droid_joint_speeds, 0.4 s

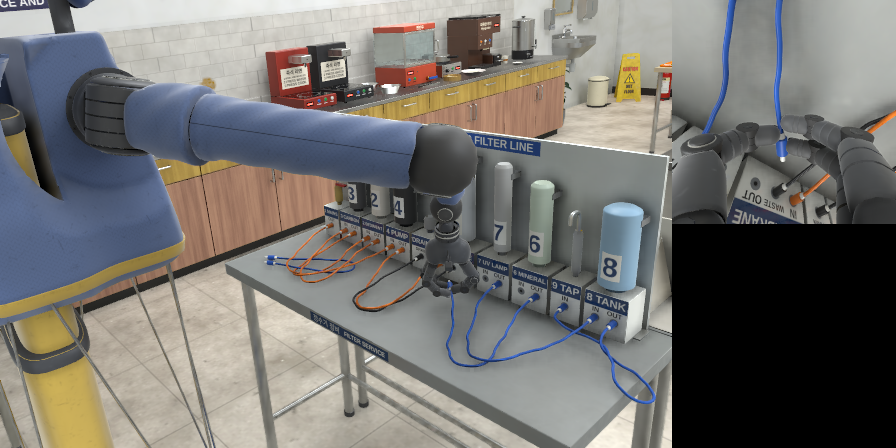R joints 77 54 -99 98 -59 -11 -2, 774 -349 42, 16 13 -98, -67 74 -1, 3, tips 0 -16 158, 15 5 160, -15 13 160. Torso joints 868. Camera -224 -1323 788, 52 77 -36, 81 -59 -8

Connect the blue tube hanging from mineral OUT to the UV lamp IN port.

[0.07, -0.18, 0.01, -0.03, -0.32, -0.53, 1.50, 1.00, 0.000, 0.010, -0.005, 0.000, -0.007, -0.003, 0.000, -0.008, -0.003, -0.008]
